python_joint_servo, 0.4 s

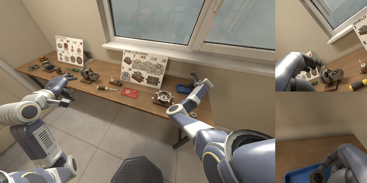R joints 14 52 53 55 -11 -53 6, 635 -533 60, 44 27 -85, 53 -85 0, 15, tips 15 26 124, 16 67 125, 6 45 63, -10 42 56, -22 42 51. L joints 46 28 -21 127 34 -82 -7, 497 281 285, 54 -5 -84, -83 8 -55, 96, tips 15 12 123, 21 -106 124, 4 -106 125, -13 -107 122, -28 -104 102. Torso joints 580. Base. Camera 112 -11 640, 66 -9 -74, -14 -99 0
right.servo_j([0.239, 0.905, 0.920, 0.955, -0.189, -0.917, 0.097])
right.gripper.move(0.015)
right.move_thumb(0.015, 0.026, 0.124)
right.move_index(0.016, 0.067, 0.125)
right.move_middle(0.006, 0.045, 0.063)
right.move_ring(-0.010, 0.042, 0.056)
right.move_little(-0.022, 0.042, 0.051)
left.servo_j([0.795, 0.481, -0.366, 2.211, 0.587, -1.427, -0.124])
left.gripper.move(0.096)
left.move_thumb(0.015, 0.012, 0.123)
left.move_index(0.021, -0.106, 0.124)
left.move_middle(0.004, -0.106, 0.125)
left.move_ring(-0.013, -0.107, 0.122)
left.move_little(-0.028, -0.104, 0.102)
torso.move(0.580)
base.move(0.000, 0.000, 0.000)

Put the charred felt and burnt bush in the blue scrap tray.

right.servo_j([0.254, 0.885, 0.919, 0.864, -0.172, -0.820, 0.091])
right.gripper.move(0.001)
right.move_thumb(0.016, 0.036, 0.122)
right.move_index(0.016, 0.058, 0.122)
